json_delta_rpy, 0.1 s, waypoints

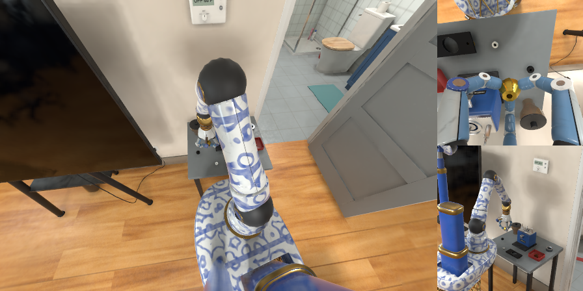R 464 25 802, 0 0 -100, 75 67 0, 29, tips 0 -23 132, 19 12 131, -19 11 131. Base. Camera 7 127 1477, 53 -19 -83, -34 -94 0

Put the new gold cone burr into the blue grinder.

{"arm": {"position": {"x": 32.6, "y": -47.7, "z": 51.8}, "rotation": {"roll": -0.3, "pitch": 0.1, "yaw": 1.8}, "grip": 0.10, "thumb": {"thumb_x": 0.0, "thumb_y": 14.9, "thumb_z": -9.0}, "index": {"index_x": -19.0, "index_y": -13.0, "index_z": -14.9}, "middle": {"middle_x": 20.0, "middle_y": -10.0, "middle_z": -14.9}}, "base": {"forward": -0.1, "left": 0.0, "turn_left": 0.0}}
